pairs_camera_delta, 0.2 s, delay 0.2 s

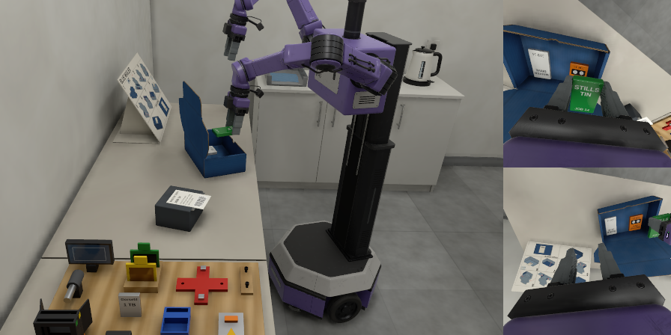R -84 -435 1704, -26 85 45, 35 52 -78, 40. L -67 -141 1581, -19 89 41, 41 45 -80, 51. Base. Camera 793, 6 -88 -47

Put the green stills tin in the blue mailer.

R: position x=+0 y=+0 z=+0 | L: position x=-27 y=-7 z=+84 rotation rx=+0.3 ry=-0.2 rz=+0.3 grip=-8 | base forward=+0 left=+0 turn_left=+0.0
